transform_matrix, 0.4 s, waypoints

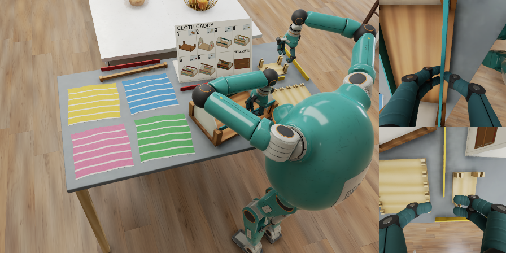R 443 -339 1028, 2 3 -100, 94 -34 0, 36, tips 0 -27 130, 12 26 131, -12 26 131. L 298 26 970, 11 3 -99, -99 8 -11, 0, tips 0 8 145, 12 -8 146, -12 -9 146. Base. Camera -293 929 2090, 48 -42 -77, -62 -79 5
right matrix: 0.341 0.940 0.016 0.443 0.939 -0.342 0.029 -0.339 0.033 0.005 -0.999 1.028; gripper: 0.036; thumb: 0.000 -0.027 0.130; index: 0.012 0.026 0.131; middle: -0.012 0.026 0.131
left matrix: -0.081 -0.990 0.112 0.298 -0.996 0.084 0.025 0.026 -0.034 -0.109 -0.993 0.970; gripper: 0.000; thumb: 0.000 0.008 0.145; index: 0.012 -0.008 0.146; middle: -0.012 -0.009 0.146
base: 0.000 0.000 0.000

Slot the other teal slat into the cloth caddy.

right matrix: 0.341 0.940 0.015 0.443 0.939 -0.342 0.030 -0.339 0.033 0.004 -0.999 1.028; thumb: 0.000 -0.028 0.130; index: 0.012 0.027 0.130
left matrix: -0.090 -0.990 0.107 0.297 -0.995 0.093 0.033 0.024 -0.042 -0.104 -0.994 0.959; thumb: 0.000 -0.012 0.134; index: 0.012 0.009 0.137; middle: -0.012 0.009 0.137
